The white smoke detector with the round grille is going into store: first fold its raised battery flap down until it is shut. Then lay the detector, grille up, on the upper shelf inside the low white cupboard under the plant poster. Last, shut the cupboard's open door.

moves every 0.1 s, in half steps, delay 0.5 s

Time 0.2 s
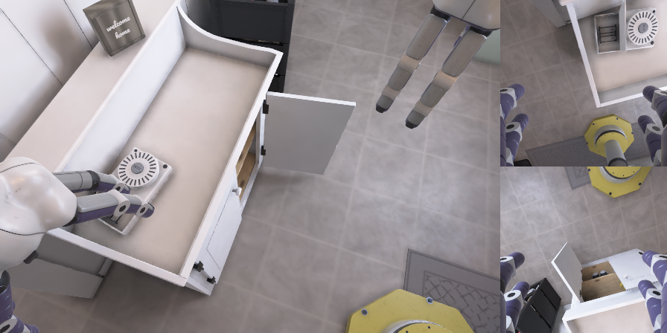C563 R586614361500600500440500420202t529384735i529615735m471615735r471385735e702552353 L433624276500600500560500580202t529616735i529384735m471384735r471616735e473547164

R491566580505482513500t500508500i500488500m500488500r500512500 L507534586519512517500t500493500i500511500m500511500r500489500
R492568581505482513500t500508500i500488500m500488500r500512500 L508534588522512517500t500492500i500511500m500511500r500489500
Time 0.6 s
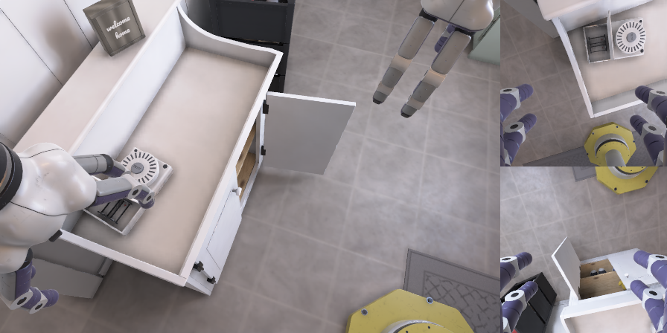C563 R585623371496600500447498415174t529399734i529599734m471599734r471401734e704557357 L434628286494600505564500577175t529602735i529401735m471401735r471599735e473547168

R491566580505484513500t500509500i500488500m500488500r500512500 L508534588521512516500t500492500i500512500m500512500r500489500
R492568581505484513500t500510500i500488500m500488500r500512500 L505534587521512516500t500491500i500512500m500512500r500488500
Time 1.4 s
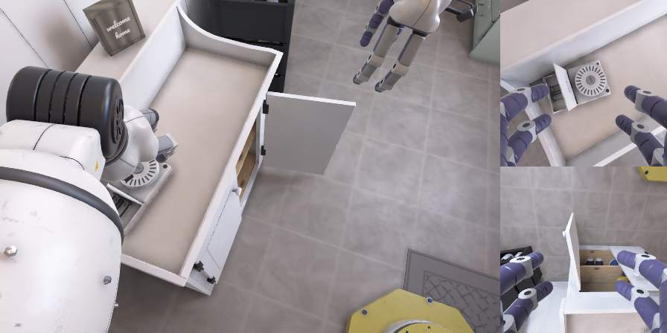C563 R581652406480598500474495403124t529420734i529569734m471569734r471431734e710581371 L436643326473591530576501565127t529582735i529429735m471429735r471572735e473546184

R493568579508484514500t500512500i500488500m500488500r500512500 Lt500488500i500512500m500512500r500488500
R493568579508486514500t500512500i500488500m500488500r500512500 Lt500488500i500512500m500512500r500488500
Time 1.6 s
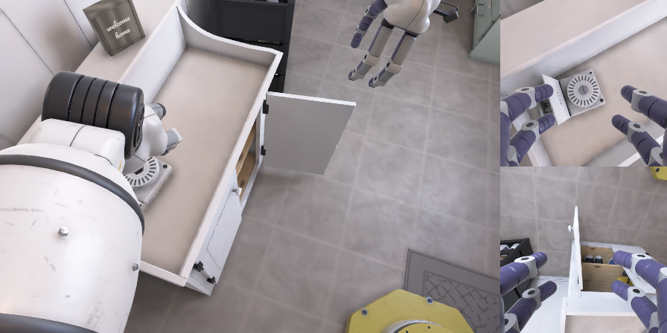C563 R580660414475597499482495402111t529426734i529562734m471562734r471438734e710589373 L436646333471589535578501563114t529576735i529436735m471436735r471564735e473546187

R491576571507488512500t500512500i500488500m500488500r500512500 Lt500488500i500513500m500513500r500487500
R490588557506488510500t500512500i500495500m500495500r500505500 Lt500487500i500513500m500513500r500487500
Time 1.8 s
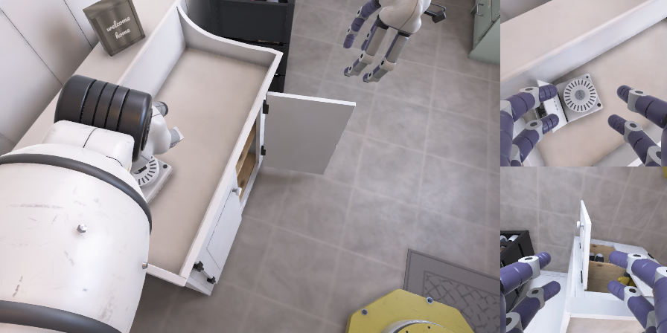C563 R579667423471596498490495401097t529433734i529555734m471555734r471445734e710595375 L436646335469587538579501562100t529569735i529443735m471443735r471557735e473546189

R492596537507492508500t500512500i500495500m500495500r500505500 Lt500487500i500513500m500513500r500487500
R493600516t500512500i500497500m500497500r500503500 L500500500t500487500i500513500m500513500r500487500
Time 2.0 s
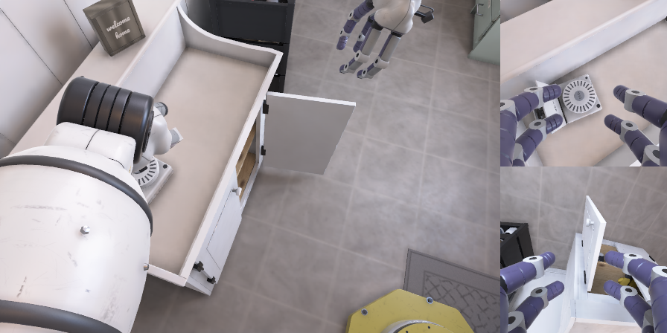C563 R577676434466594497499496400078t529442734i529546734m471546734r471454735e707605377 L436646335469587539579500561082t529560735i529452735m471452735r471548735e473546188

R495596499506502503500t500502499i500495499m500495499r500505499 Lt500487500i500512500m500512500r500488500
R497592490505502501500t500510497i500481495m500481495r500520495 Lt500487500i500506500m500506500r500494500
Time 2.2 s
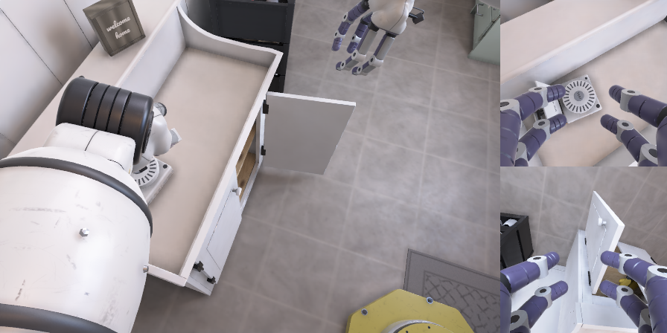C563 R576682440463593496504497400067t529448734i529540734m471540734r471460735e705608377 L436646335470587539579500561071t529554735i529458735m471458735r471543735e473546188

R498572489t500504499i500495499m500495499r500505499 Lt500487500i500504500m500504500r500496500
R497546490t500513497i500486495m500486495r500514495 Lt500496499i500506498m500506498r500494498
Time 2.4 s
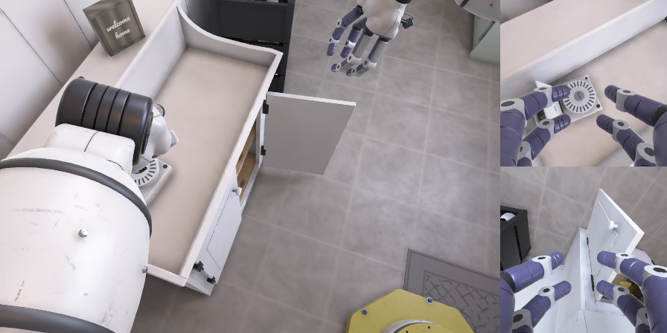C563 R575692445461592494509497400055t529456734i529536734m471536734r471464734e701616377 L436647335470587539579500561055t529546735i529466735m471466735r471535735e473546188

R499524494t500499502i500510503m500510503r500490503 Lt500490495i500518493m500518493r500481493
Lt500495498i500506498m500506498r500494498
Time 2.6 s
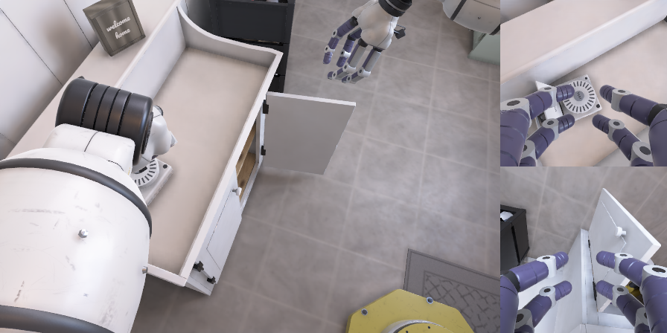C563 R575703446460591494510498401045t529463734i529534734m471534734r471466734e700622377 L436646335470587539579500561039t529538735i529473735m471473735r471527735e473546188

Lt500488497i500511496m500511496r500489496
Lt500502503i500489504m500491503r500509503
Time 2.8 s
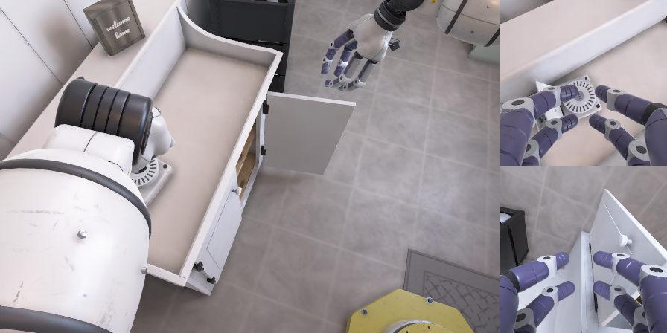C563 R574713445460591495510499400033t529467733i529525732m471525732r471476732e702627377 L436647335470587539579500561026t529529735i529478735m471478735r471523735e473546188

Rr500498500 Lt500503502m500491503r500509503
L495510503t500505503
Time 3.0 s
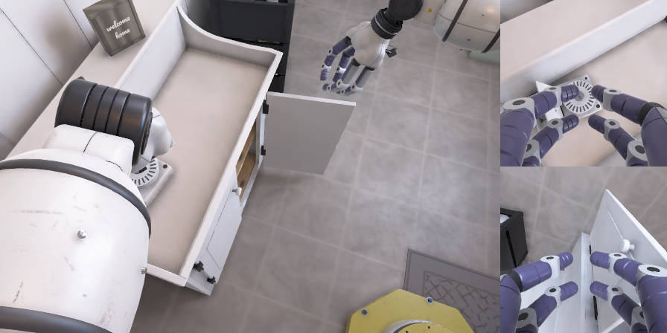C563 R574717444460591496509500400023t529472732i529521731m471521731r471479731e703630377 L436646335470587539579500561018t529525734i529481734m471481734r471519734e473546188

L486526504
L475546505
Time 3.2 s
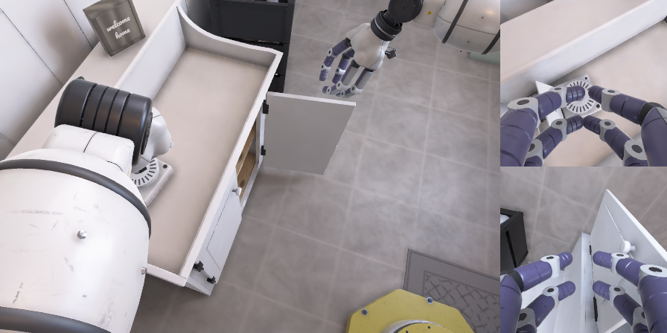C563 R574717444460591496509500400036t529468734i529530734m471530734r471470734e703630378 L436647335470587539579500561004t529519732i529489731m471488731r471512731e473546188

L469560507
L465550493
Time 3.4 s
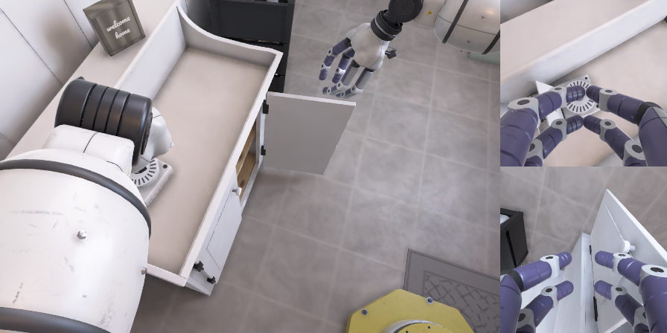C563 R574717444460591496509500400039t529468734i529532734m471532734r471468735e703630378 L436647335470587539579500561006t529518733i529487732m471486732r471514732e473546188

L465528468e478526467
L464510451
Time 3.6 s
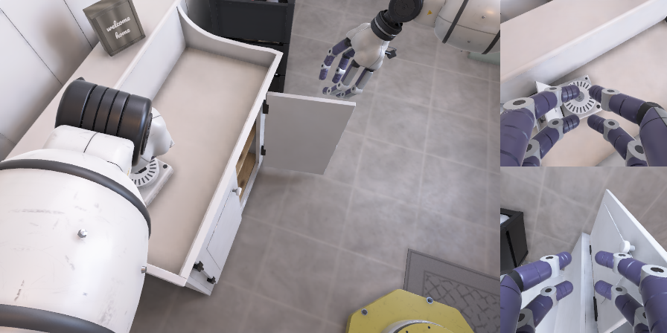C563 R574717444460591496509500400039t529468734i529532734m471532734r471467734e703630378 L436648336470587539579500561015t529521734i529480734m471480734r471520734e473546188

R500498500 L467506445
L467516445
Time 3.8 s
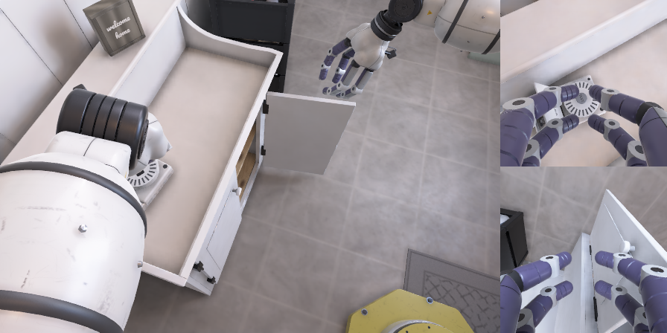C563 R574717444460591496509500400039t529468734i529532734m471532734r471467734e703630378 L432654336470587539579500561016t529521735i529479734m471480734r471521734e471548190

L469526448
L473538455
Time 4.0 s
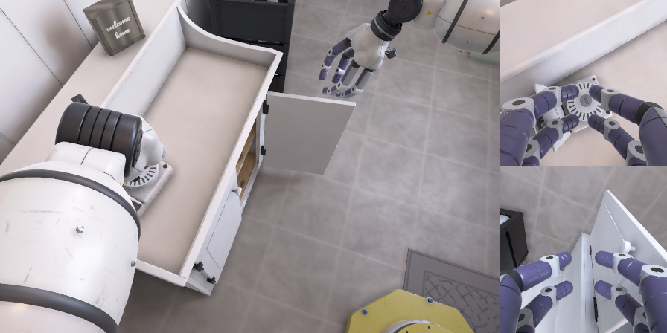C563 R574717444460591496509500400039t529468734i529532734m471532734r471467734e703630378 L427659333470587539579500561016t529521735i529479734m471480734r471521734e468552189

L477548460
L484552470
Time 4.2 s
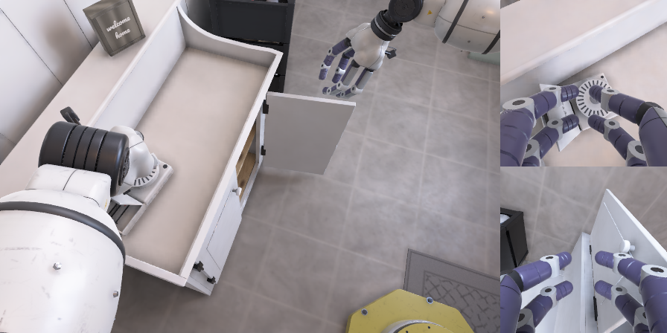C563 R574717444459591497509500400039t529468734i529532734m471532734r471467734e703630378 L424660327470587539579500561016t529521735i529479734m471480734r471521734e466555182

L489554478
L495544491
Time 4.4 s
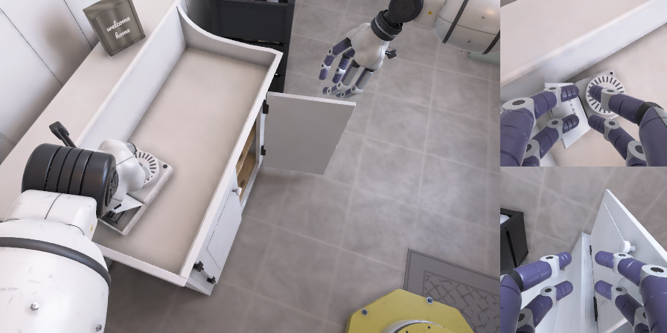C563 R574717444459591497509500400039t529468734i529532734m471532734r471467734e704630378 L421662322470587540579499561016t529521735i529479734m471480734r471521734e464558176

L498532497
L499520498
